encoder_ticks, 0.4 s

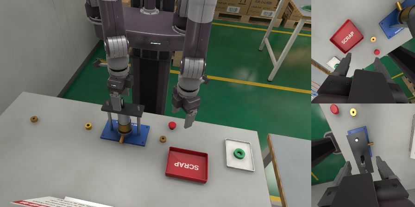R joints -28 34 18 104 -2 22 -56, 397 -9 1034, 2 0 -100, 100 -6 2, 76. L joints 6 32 23 105 0 19 -56, 417 224 1018, 0 0 -100, -77 -64 0, 70. Torso joints 868. Base. Camera 935 196 1596, -69 -10 -71, -18 98 5
1725,2435,2258,3231,2030,2303,1405,76,2111,2417,2311,3248,2046,2265,1411,70,868,0,0,2048

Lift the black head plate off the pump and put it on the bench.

1719,2500,2273,3189,2046,2277,1356,76,2112,2416,2311,3249,2048,2264,1409,70,868,0,0,2048
